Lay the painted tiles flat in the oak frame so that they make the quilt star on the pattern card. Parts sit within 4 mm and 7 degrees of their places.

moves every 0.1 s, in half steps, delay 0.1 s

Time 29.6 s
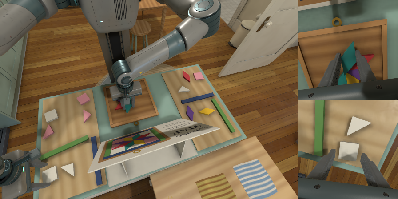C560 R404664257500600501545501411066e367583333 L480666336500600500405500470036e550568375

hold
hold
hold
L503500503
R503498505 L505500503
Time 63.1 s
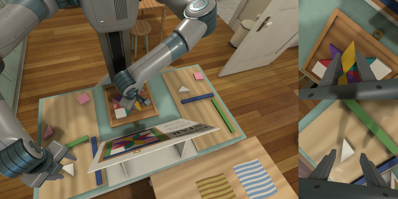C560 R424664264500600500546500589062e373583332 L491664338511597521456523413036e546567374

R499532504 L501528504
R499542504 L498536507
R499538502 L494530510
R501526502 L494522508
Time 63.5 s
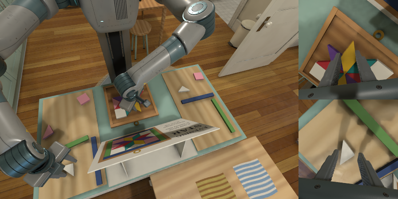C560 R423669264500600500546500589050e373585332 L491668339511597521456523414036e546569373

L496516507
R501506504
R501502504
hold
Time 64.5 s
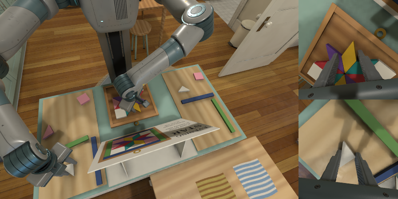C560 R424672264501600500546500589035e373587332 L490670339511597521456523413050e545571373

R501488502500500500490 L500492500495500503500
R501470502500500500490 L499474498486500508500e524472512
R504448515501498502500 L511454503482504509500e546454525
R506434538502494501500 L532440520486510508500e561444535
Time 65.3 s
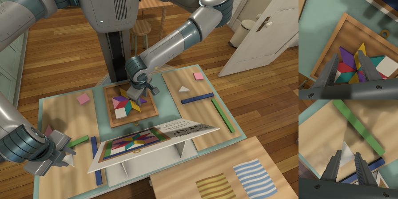C560 R425660272500600501541499591035e367580333 L497660343506599511448513416050e559562380

R540496620511474501500e488488503 L620496576499532504500
R548500618511472501500e502490499 L618500576499534504500
R553500614511470501500e514490496 L618500576497532505500
R561502610511470501500 L618502576497532505500
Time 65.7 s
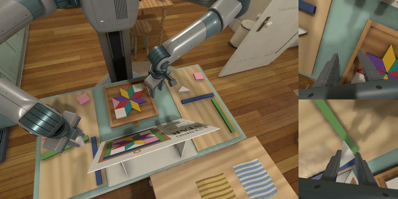C560 R432659293498600506525495597035e363577334 L519659356504600508432509428050e578560393

R568502606510470499500 L620502576497532505500
R576502600510470499500 L618502576499534502500e589502617
R583500594510470499500 L618502576499534502500
R587500586510470499500 L618502576499534502500
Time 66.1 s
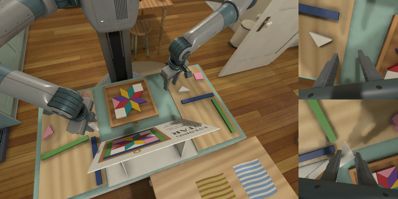C560 R444659309497599511509490599035e367577333 L538659367503600506419506441050e595561412

R593500578510472497500 L618502576499532502500
R598500573510472497500 L618500576497532503500e565518644
R602500566510472497500 L618500576497532503500e556520647
R605500559510472497500 L616502577497532503500e545520645
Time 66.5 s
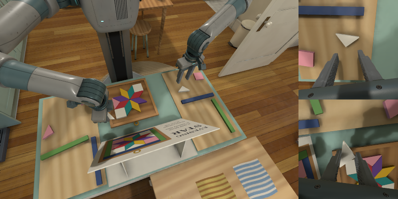C560 R459659321495599515493484598035e379578330 L557659379501600504410503457050e608563434

R609508552510472497500 L615508575496534501500e540542649
R611518545509474495500 L615518575496534501500e531554647
R603528537507476496500 L605528569498530501500
R586532529505482497500 L588534559498524501500
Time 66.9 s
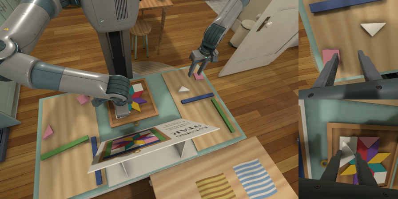C560 R477660329493598520478479595035e396580329 L576660390500600501403500475050e616569459

R561528519503488497500 L561528542498518499500
L531518523
hold
hold
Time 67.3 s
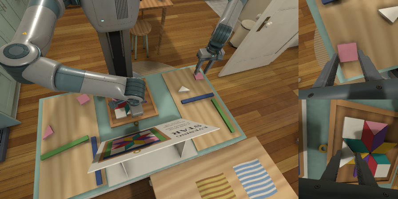C560 R487664332493597522471477593035e408584330 L587664397500600500401499484050e617575473

hold
R499502502500498500500
hold
L499500502
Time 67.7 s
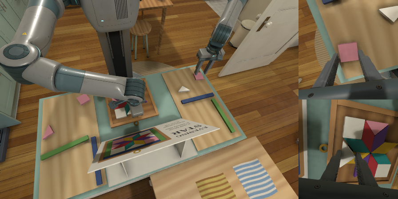C560 R487664332493597522470477593035e408584330 L587664397500600500401500485050e617575473

hold
hold
R496500499 L496498501
R493500498 L496498499
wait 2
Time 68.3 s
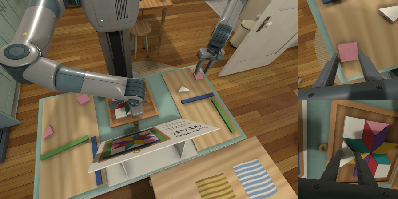C560 R487664331493597522470477593035e408584330 L587664397500600500401500484050e617575473

hold
hold
R499516502 L496510501500500500516
R499530502 L496518501
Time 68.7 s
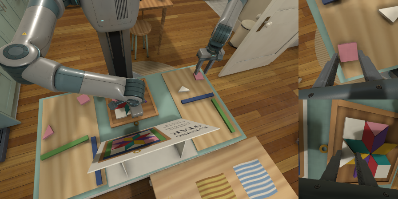C560 R487664331493597522470477593035e408584330 L587664397500600500401500484053e617575473

R497538505 L496526501
R496532507 L498528501
R496522507 L498528501
R498514507 L498526501500500500500
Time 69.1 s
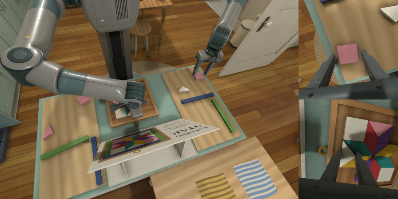C560 R486669332493597522470477593035e408587330 L587668397500600500401500484066e617576472

L499522502
L497516503
hold
R496502501
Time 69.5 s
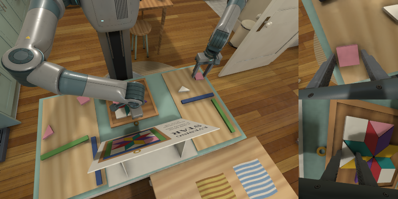C560 R487670332493597522470477593035e408588330 L587671397500600500401500484066e617577471

hold
hold
R498502501500502500514 L498500501500500500460
L498500501500500500460
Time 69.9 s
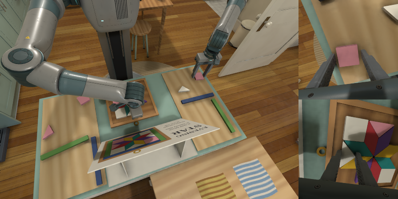C560 R486670332493597522470477593035e408588330 L586671397500600500401500484066e617577471

L498500501500500500460
L498500501500500500490
R498492501496500499500 L498490501500500500490
R499472498486500495500 L498470501500500500490
R485452492481494493500e474450495 L486450493
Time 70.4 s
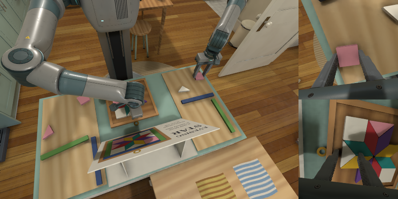C560 R487670332493598521471478593049e408588330 L587671397500600500401500484052e617577471

R461440486483486492500 L466436480500498500500
R428446478490476492500 L438438461499496502500e495466443
R399460469496466493500 L412452441499496504500e489458406
R378476462498458494500 L394470427499496504500
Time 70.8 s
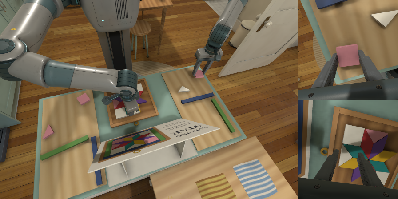C560 R480661330496599512462488592049e401580329 L581661393499600499401499483052e617574469

R367490459498454494500 L386486421499494504500
R365496460497454495500 L384496421498494507500
R364500462497454495500 L384500421498494507500e465478371
R365500461497454495500e378494524 L384500421498494507500
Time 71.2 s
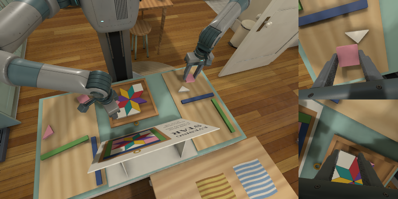C560 R462659324497599510443490582049e381579330 L565659382497600500402497481052e614569450

R364500462497454495500 L382500422498494507500e454482374
R363502460497452497500e387492534 L381500420498494507500
R364504462497452497500 L384502421498494507500
R367500461495452497500 L384500421498494507500
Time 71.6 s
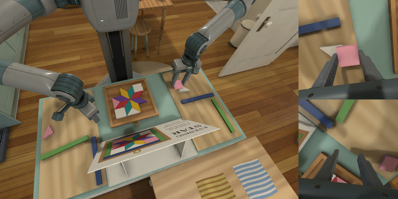C560 R441659318498600507424494564049e360579335 L547659369494600499403494477052e607566429

R365502461495454497500 L384500421498494507500
R365502461495454497500 L384502421495494505500
R365500461495454497500 L384500421495494505500
R367506459495454497500 L384506421496494507500e415508400
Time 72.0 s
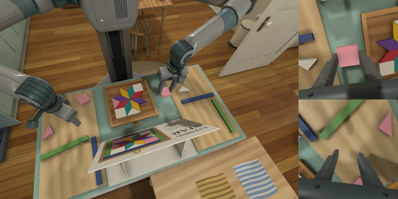C560 R416659311499600504408498539049e343579343 L526659355490600498404490474052e596566411

R367516461496452499500e423504554 L384516421498494507500
R379528464496456499500 L396526428498494507500
R399532471496464499500 L414530440
R428528480496474499500 L440528460497496505500
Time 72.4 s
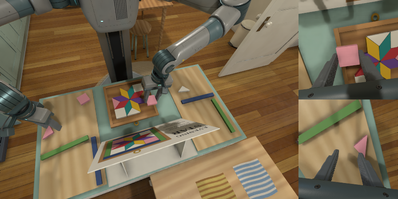C560 R395662304500600502401500515049e329580353 L507661343487599497405487471052e582568395

L468518480
R485506498
hold
L501502502
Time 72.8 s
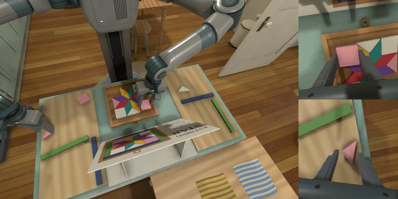C560 R388664302501600500400501506049e324581357 L501664339486599496406485470052e576571390

hold
hold
hold
R503500503 L503502503
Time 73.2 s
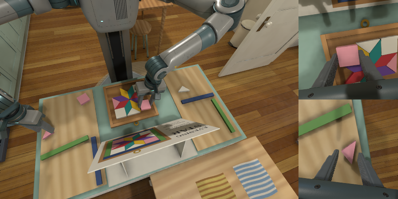C560 R388664302501600500400500506049e324581357 L501664339486599496406485470052e576571390

R505500505 L505502503
hold
R505500503 L503502503
hold
hold
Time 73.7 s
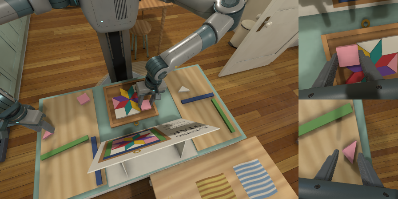C560 R389664303500600500400500506049e324581357 L502664339486599496406485470052e576571390

hold
R501516502 L501516504
R501532502501500502500 L501528504
R501540502 L499534504
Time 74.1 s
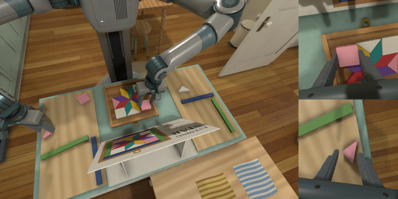C560 R389665303500600500400500506049e325581356 L502665339486599496406485470052e576571390

R501538502 L497530505
R501526502 L495522505
R499516504 L497516505
hold
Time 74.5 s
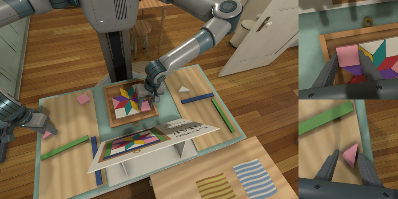C560 R389671302500600501400500506049e326584356 L501670339486599496406485470052e576574389

R501502502
hold
hold
R502500501498500501460 L501502502500500500510
R502500501498500501460
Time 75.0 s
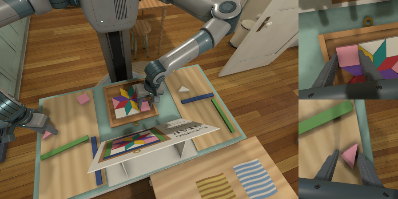C560 R389672303500600500400500506049e326584356 L501670339486599496406485470052e576575389

R501500504500500500462
hold
R501488504 L501490504501500496500
R501470502 L503472505503500489500
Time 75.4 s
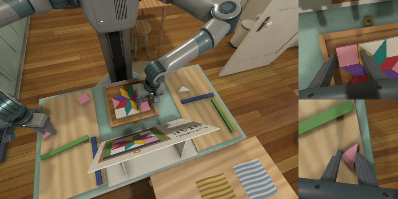C560 R389672303500600500400500506035e326584356 L501670339486599496406485470062e576575389

R511450510498504501500 L512454507503506487500e483456492
R527438524498510499500 L529444509501514489500e502452508
R551440542496520499500 L551446513498526494500e523458525
R574450559496528499500 L571460518499538496500
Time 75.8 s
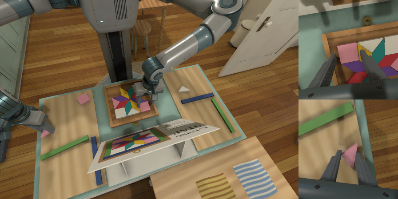C560 R390666303500600500400500508035e325582356 L502664340491600497404491472062e574570388

R589470569495534497500 L585476523499546496500
R594486574495536497500e534488472 L589490524499550496500e534498532
R595496576495538495500 L591496523497550497500
R595500576495538495500 L591498523497550497500
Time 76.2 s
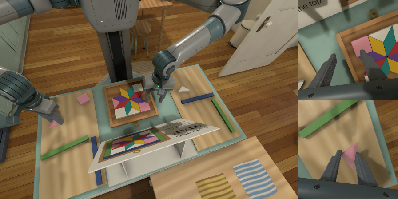C560 R401659311500600497403501522035e327580354 L513659342493600498401493491062e582566395

R595500578494538493500 L592500525497550497500
R598500579494538493500 L592502525499550496500
R597500577494538493500 L591502523499550496500
R597502577496540493500e583500453 L591502523499550496500
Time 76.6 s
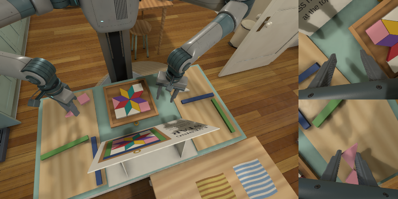C560 R418659325502600492411505545035e335580348 L529659345494600498403495523062e591567404

R597502577496540493500 L591502523499552496500e539498554
R595502578496538493500 L591502523499552496500
R595500578494538493500 L591500523499552496500
R595502578496538493500 L591502523499550496500
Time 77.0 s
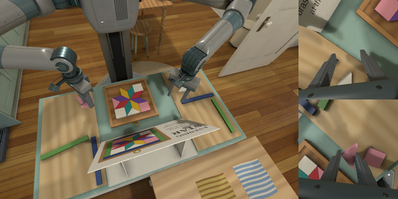C560 R434659336503599489423510563035e348579340 L544659348495600499413497549062e598568413

R595502576495538491500 L591502523499550496500
R595500576495538491500 L591500523499550496500
R595500576495538491500 L589500524499550496500
R595500578495538491500 L589500524499550496500e523500546
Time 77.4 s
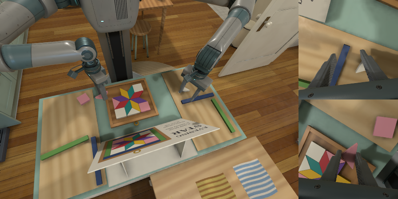C560 R450659348504599485438514577035e367582333 L559659352497600499430498572062e604569422

R595508578495538491500 L589506524501550496500
R593518578495538489500 L591516521501552496500
R585526570495534491500 L582526521501548496500
R572532559497528490500 L569534517499540496500
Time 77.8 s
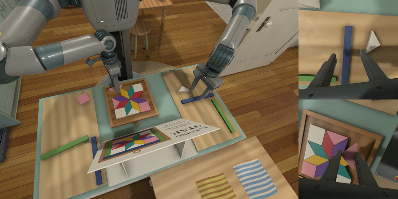C560 R465659360505598481456519588035e390586329 L573660355498600500453499588062e608570430

R550528540498520492500 L545530513499528498500
R525520524 L525518508
Re515502502
hold
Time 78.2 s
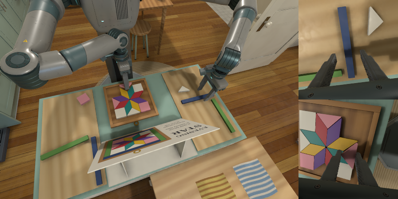C560 R475664368506598479469522593035e405592330 L583664357499600500470500595062e610573434

hold
R499500502500500500500
hold
hold
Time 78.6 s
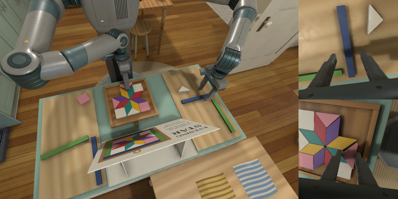C560 R476664368507598479470522593035e405592330 L583664357500600500471500596062e610573434

L494500502
L494500500
hold
R498502501
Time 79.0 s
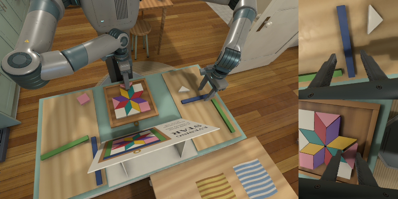C560 R476664368507598479470522593035e406591330 L583664357500600500471500596062e610573434

L496500501
hold
hold
R494516502 L498514501499500498472
R494530500500502500500 L498526501
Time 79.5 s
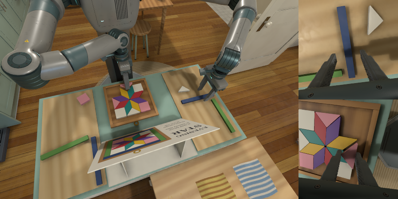C560 R476664368507598479470522593035e405591330 L583664357500600500471500596062e610573434

R493536498 L498536501
R497532495 L496534501
R498522494 L496524501
R499514496 L499516502
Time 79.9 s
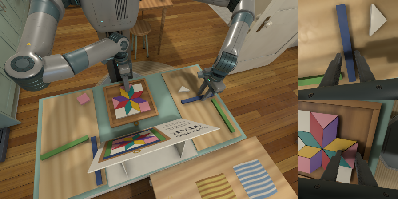C560 R475669368506598479471522593035e405595330 L583669357500600500471500596034e609575433

hold
R498506501
hold
hold
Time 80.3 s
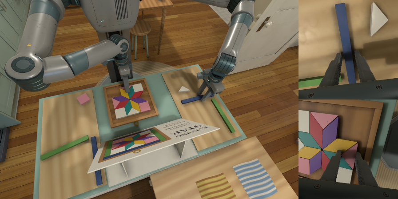C560 R475670367506598479471522593035e404596330 L583671357500600500471500596034e609576433

R499504502500500500514 L498500501500500500466
hold
hold
hold
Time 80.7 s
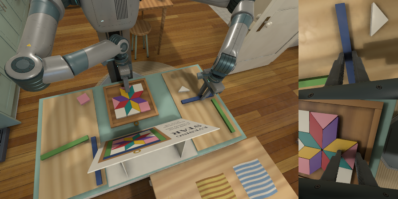C560 R475670367507598479471522593035e404596330 L583671357500600500471500596020e609576433

hold
R498502501
R498498501500500500500 L496496501
R497482503509500504500 L496480501e497482497
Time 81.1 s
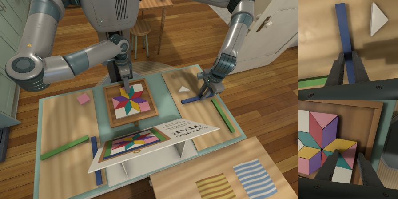C560 R475670367506598479471522593049e404596330 L583671357500600500471500596020e609576433

R493462504516500506500 L494460500
R482446501516496506500 L473444493
R465442495512494505500 L448438485
R447452487507490502500e434452495 L414448473
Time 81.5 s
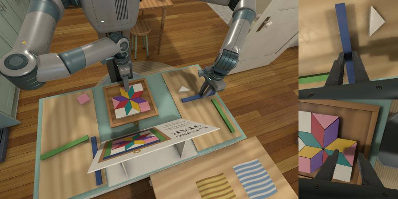C560 R474664367504599486469514594049e402593330 L581665356500600500471500596020e609573433

R433468481505488503500 L393462462
R423484477505486503500 L377480458
R420494474505486503500 L372492456e448488406
R421498476505484503500 L372500456e444490407
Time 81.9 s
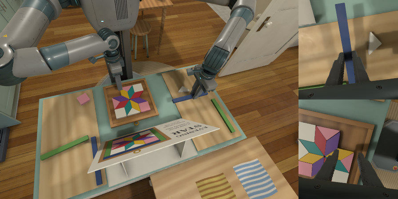C560 R464659364503599490463511592049e391587329 L565659351501600500471500596020e605570424

R419500476505484503500 L372500456e437488405
R419502476505484505500 L372500456
R419502476505486505500 L370500456
R421502476505486503500 L370502456
